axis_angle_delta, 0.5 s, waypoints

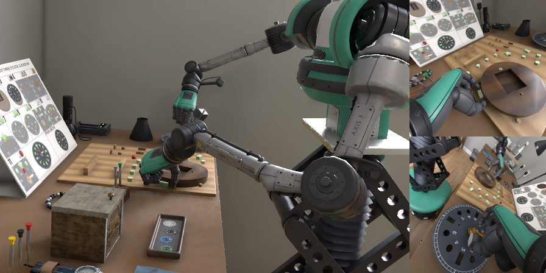R 371 -465 832, 1 1 -100, 16 99 1, 12, tips 18 28 106, 17 66 108, 6 44 74, -10 40 66, -22 39 59. L 424 -29 804, -19 -43 -88, -92 40 0, 20, tips 15 -23 124, 15 -72 126, 6 -44 74, -10 -40 66, -21 -39 60. Base. Camera 386 1011 1206, -5 -97 -26, -99 3 10

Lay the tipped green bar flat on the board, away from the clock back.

right position: 0.0 0.0 0.0; gripper: 1.2; thumb: 0.0 0.0 0.0; index: 0.0 0.0 0.0; middle: 0.0 0.0 0.0; ring: 0.0 0.0 0.0; little: 0.0 0.0 -0.1
left position: -0.1 -0.1 0.0; rotation: 0.62 0.77 -0.15 0.1; gripper: 1.2; thumb: 0.0 -0.5 0.0; index: 0.0 0.7 0.0; middle: 0.0 0.0 -0.1; ring: 0.0 0.0 0.0; little: 0.0 0.0 0.0
base: 0.0 0.0 0.0
